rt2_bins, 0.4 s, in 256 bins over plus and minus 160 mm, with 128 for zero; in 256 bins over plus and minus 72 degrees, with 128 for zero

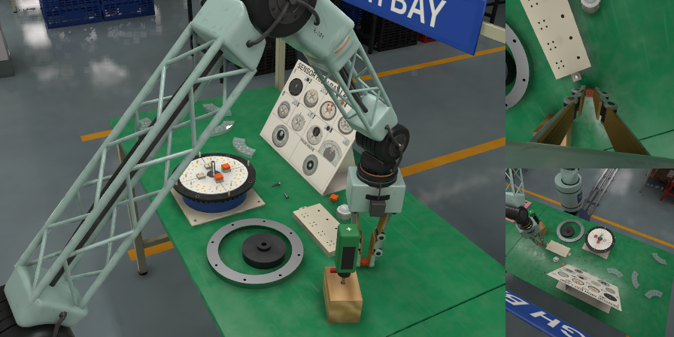R 158 -762 32, 0 0 -100, -47 -88 0, 21. Camera -592 -102 913, 76 -36 -54, -43 -90 -1

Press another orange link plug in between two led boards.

0 133 131 155 128 128 128 255
